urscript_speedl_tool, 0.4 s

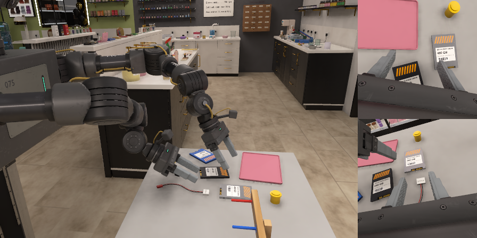R 34 455 749, 86 50 -13, -16 0 -99, 46. L 156 454 833, 46 86 -23, -45 1 -89, 86. Camera 524, -1 34 94, 100 3 0

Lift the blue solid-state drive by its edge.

speedl(in_tool([0.000, 0.000, -0.002, 0.00, 0.00, 0.00]), a=5) # right
rq_move(149) # right
speedl(in_tool([-0.154, -0.143, -0.105, -0.35, -0.04, 0.59]), a=5) # left
rq_move(56) # left
